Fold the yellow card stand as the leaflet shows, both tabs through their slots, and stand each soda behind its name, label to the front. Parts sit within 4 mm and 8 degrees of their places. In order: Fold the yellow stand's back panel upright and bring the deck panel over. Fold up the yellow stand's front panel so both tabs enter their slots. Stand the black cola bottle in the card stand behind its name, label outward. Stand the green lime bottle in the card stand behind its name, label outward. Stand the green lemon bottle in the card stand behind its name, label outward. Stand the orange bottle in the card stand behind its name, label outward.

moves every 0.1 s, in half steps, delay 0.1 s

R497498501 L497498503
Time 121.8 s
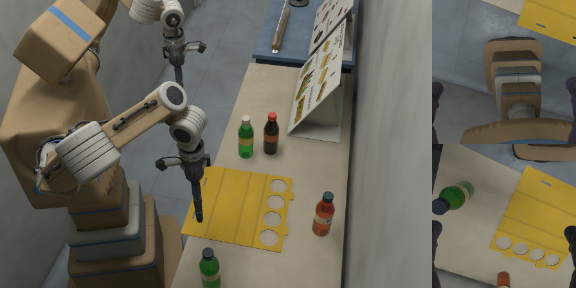C546 R475717413500600500489500599126t500426646i500574647e431640380 L461702507500600500511500401126t500575646i500426647e418633546

hold
R497496503
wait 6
R497502507t500501500i500499500 L497500503500496500500t500499500i500501500
R489522533503494495500t500505500i500495500 L499506506501470498500t500488500i500512500e504502506
R481546560504488486500 L501514512501442498500e505504513
R476562579506486483500t500504500i500496500e535532496 L501520518499422497500t500489500i500511500e513508519
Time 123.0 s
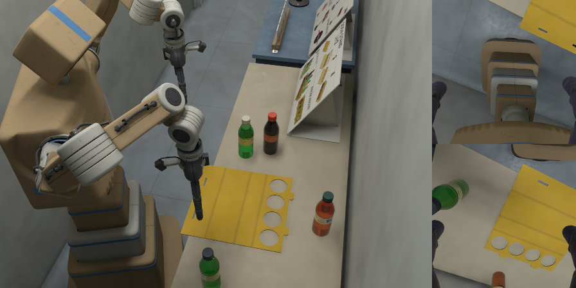C546 R474720418502600501486499599125t500429646i500570647e432641380 L461703507500600501526501403118t500567647i500433647e418633546

R473570591508484482500t500503500e550536512 L502522521499408497500t500493500i500511500e515510525
R473572596508482482500t500507502i500489503e553528533 L504524520499402497500t500494500i500511500e516510523
R471572597507482481500t500502500i500498500e551520557 L502524519499402497500t500495500i500511500e515510520
R472574595507482481500t500507501i500488502e552520577 L501524518499402497500t500494500i500511500e515514520
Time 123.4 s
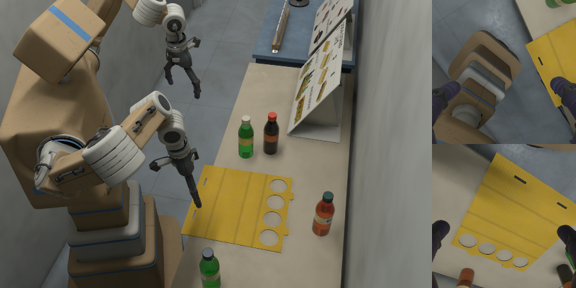C546 R470736437515599505474499597112t500435647i500564648e441647383 L463708511502600501581499442094t500557646i500447647e421635551

R471572592507482481500t500498499i500503498 L501524518499402497500t500493499i500511495e516512518
R475562583506484483500t500505501i500491501 L502524519498404495500t500492499i500511491e516512518
R477554573505486485500t500496499i500507498 L502524519498402495500t500492500i500513485e513512519
R484532543 L502524519497400497500t500492497i500511488e516516518
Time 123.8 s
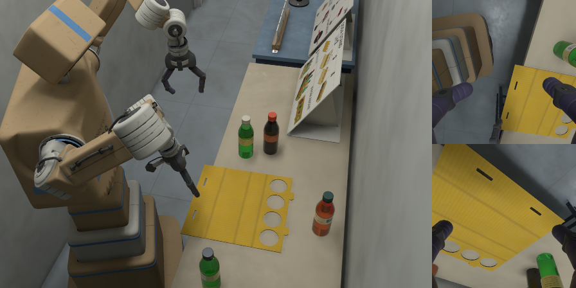C546 R465751455527596511463500593105t500438647i500559648e451651403 L464714515504600501599496511070t500548646i500461641e424637556

R493508515502496496500 L502524519497402497500t500492493i500511492e510512516
Ri500503499 L503524517497402497500t500492490i500510497e512514517
L501524516495402496500t500488487i500506499e518520519
R498498499 L503524517495402496500t500490491i500505500e512514517
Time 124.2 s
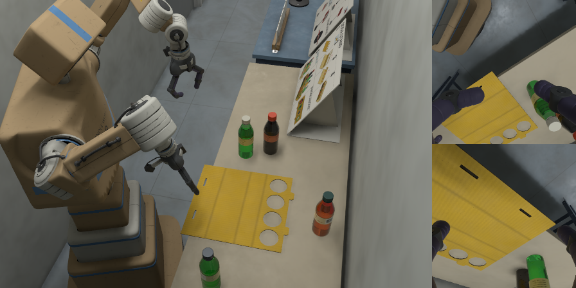C546 R464754459529595512460500592116t500434646i500566647e453653411 L465720519505600502567495574046t500537637i500475631e426640560

L502524519495402496500t500492495i500504500e511512514
L502522519495404496500t500495498e517518517
L501522516495408496500t500495499e517522517
L502520514495416496500t500495500e508512510
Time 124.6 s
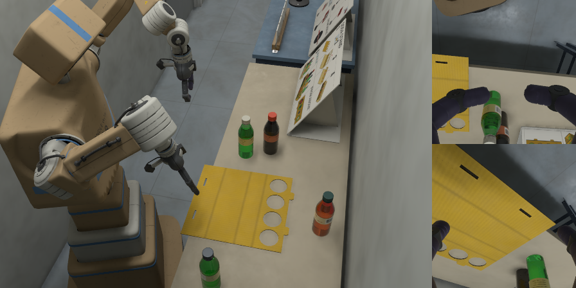C546 R464754459529595512460500592116t500434646i500566647e454653410 L466725523506600503501497600031t500527630i500479630e429643564

L501516512495430496500t500496499i500502499e504506506
L499508506497460497500t500494498i500507497
Lt500500499i500502499
L497498501500498500500t500496499i500507497
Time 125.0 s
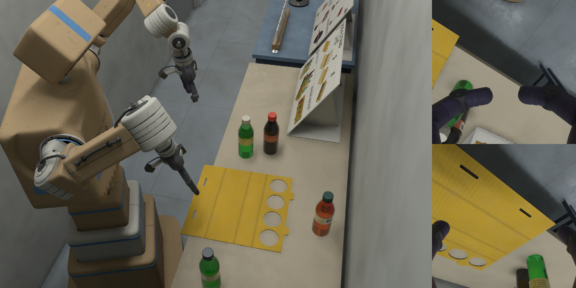C546 R464754459529595512460500592116t500434646i500566647e454653410 L467729525508600503460500592021t500520628i500483629e430645566

Lt500500502i500496502
Li500496502
hold
R496496500 L496496498
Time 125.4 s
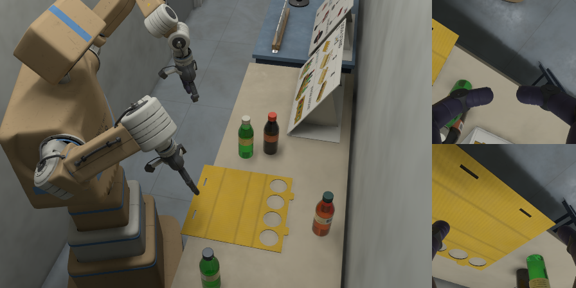C546 R464754459529595512460500592116t500434646i500566647e454653410 L467729525507600503460500592022t500520630i500481630e430645566

L496494500
hold
R498496499
L496498498
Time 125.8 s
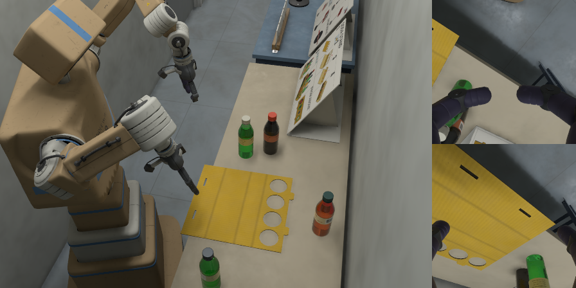C546 R464753459529595512460500592116t500434646i500566647e453653411 L466728525507600503460500592024t500520630i500480630e430645566

hold
B501501497
B504503489
B509507476
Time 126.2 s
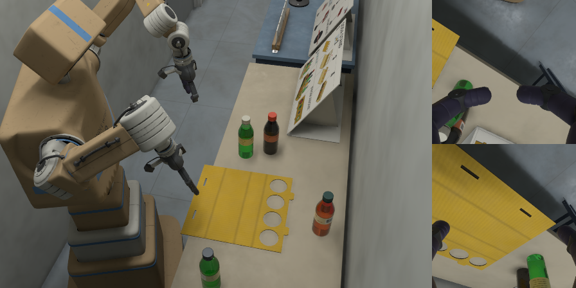C546 R464753459529595512461500592116t500434646i500566647e453653410 L467728524507600503461500592024t500520630i500480630e430645566

B513510464
B517513453
B521516444
B524518436
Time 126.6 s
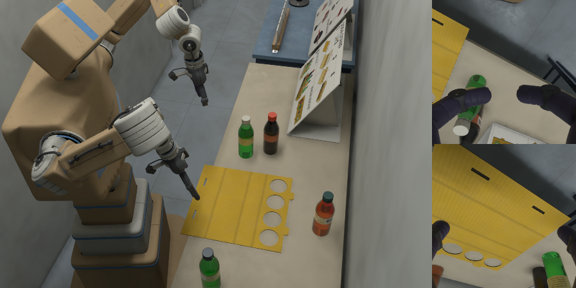C546 R466753455530595509470500595116t500434646i500566647e451653407 L475728520508600502470500595024t500520630i500480630e444645565

B527520428
B528520425
B529520424
B529521424
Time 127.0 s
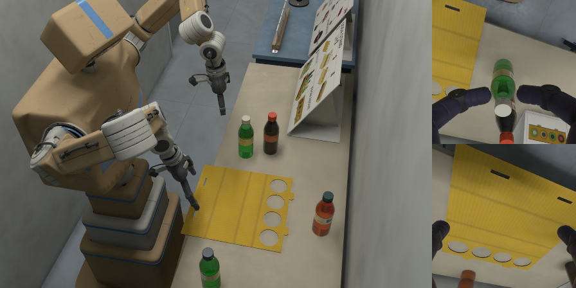C546 R470753445531595502493500600116t500434646i500566647e444653403 L494728506508600500493500600024t500520630i500480630e470645558

B528521426
B525518432
B523517438
B519514449
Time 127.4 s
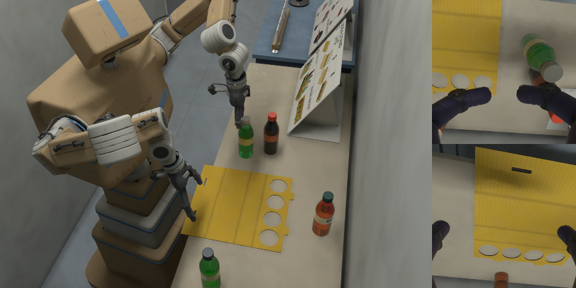C546 R471753436531595495515500599116t500434646i500566647e437653400 L508728490508600499515500599024t500520630i500480630e496645546

B515511460
B511508471
B506505484
hold
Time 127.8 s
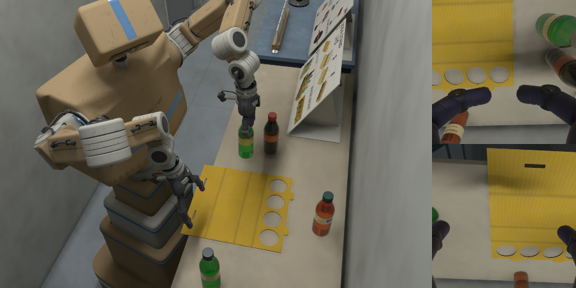C546 R470753430530595492525500597116t500434646i500566647e432652399 L513728480508600498525500597024t500520630i500480630e509645536

hold
hold
L500498500
hold
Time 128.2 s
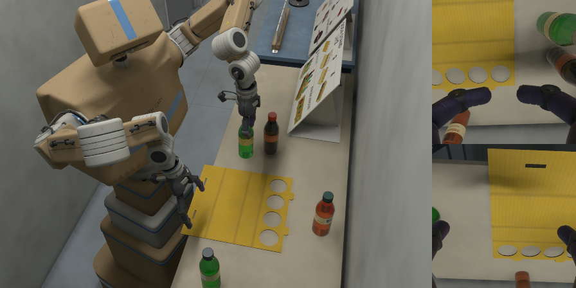C546 R470753430530595491526500597116t500434646i500566647e432652399 L513728480508600498526500597024t500520630i500480630e511645535

hold
hold
R512518527 L518532484
R525540551 L537568467
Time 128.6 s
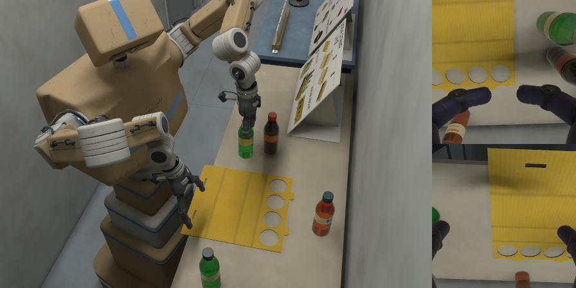C546 R470753430530595492526500597116t500434646i500566647e432653399 L513728480508600498526500597024t500520630i500480630e511645535

R529552555 L553592456
R521548545 L557598454
R509530528 L556600451
L554600450e503578435
